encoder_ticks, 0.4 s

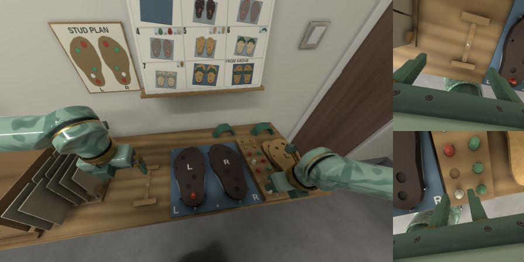R joints 74 73 -83 140 85 -92 -92, 381 -270 54, 25 4 -97, 15 -99 0, 32. L joints 109 59 -100 137 -128 101 56, 386 222 138, 14 1 -99, 15 -99 1, 110. Torso joints 274. Base. Head 0 43. Camera 176 0 507, 74 0 -68, 0 -100 0
2886,2874,1106,3636,3018,1003,1006,32,3291,2718,908,3611,591,3198,2684,110,274,0,0,2048,2048,2532

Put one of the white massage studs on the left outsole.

2869,2870,1099,3631,2987,1017,1006,32,3292,2718,908,3611,591,3198,2684,110,274,0,0,2048,2046,2532
